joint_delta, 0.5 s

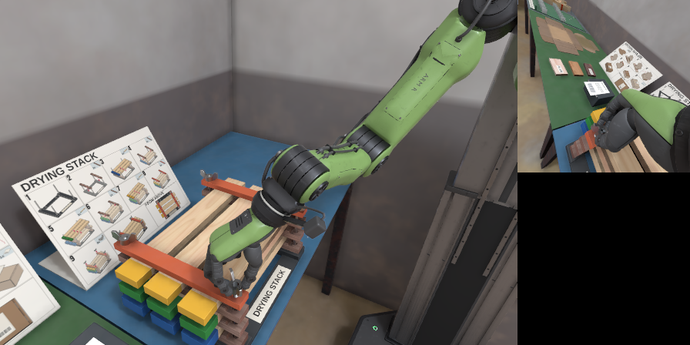R joints 20 24 88 -81 42, 568 -381 183, 0 3 -100, 71 -70 -2, 15, tips 15 31 125, 23 60 126, 6 62 125, -11 43 56. Torso joints 853. Base. Camera 850 -150 609, -72 -49 -50, -57 82 3

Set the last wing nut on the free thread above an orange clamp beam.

R499497489512493485t501511497i499493498m500495498r500500500 B500500500
